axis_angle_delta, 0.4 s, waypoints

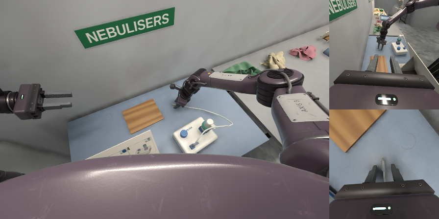R 550 -83 818, 7 32 -94, 98 -21 0, 40. L 376 340 1148, 28 -90 -34, -95 -30 0, 34. Base. Camera 121 1 1527, 48 -1 -88, -2 -100 0

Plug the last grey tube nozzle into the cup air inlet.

right position: 0.0 0.1 -0.2; rotation: 0.14 -0.95 -0.29 0.1; gripper: 0.0
left position: 0.0 0.0 0.0
base: 0.0 0.0 0.0
